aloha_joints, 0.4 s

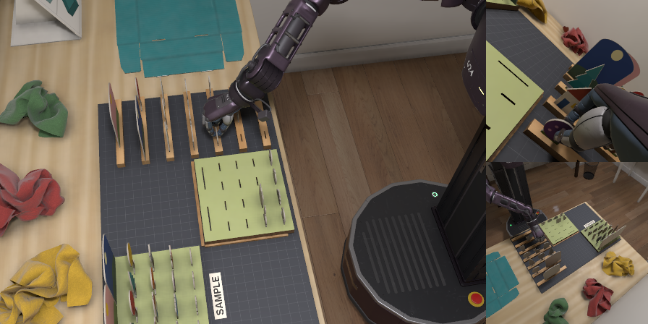R joints 84 27 -110 73 47 -45 74, 649 -111 55, 8 0 -100, 100 -1 8, 0, tips 13 34 105, 13 47 106, 6 37 62, -8 33 55, -18 33 50. Torso joints 661. Base. Camera 727 744 1206, -9 -55 -83, -99 16 0
[1.458, 0.470, -1.921, 1.280, 0.820, -0.784, 1.289, 0.00, 0.013, 0.034, 0.105, 0.013, 0.047, 0.106, 0.006, 0.037, 0.062, -0.008, 0.033, 0.055, -0.018, 0.033, 0.050, 0.661, 0.000, 0.000, 0.000]

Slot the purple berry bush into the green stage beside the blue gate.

[1.540, 0.481, -1.939, 1.353, 0.870, -0.846, 1.310, 0.00, 0.013, 0.040, 0.103, 0.015, 0.041, 0.104, 0.006, 0.037, 0.060, -0.008, 0.034, 0.053, -0.017, 0.033, 0.048, 0.660, 0.000, 0.000, 0.000]
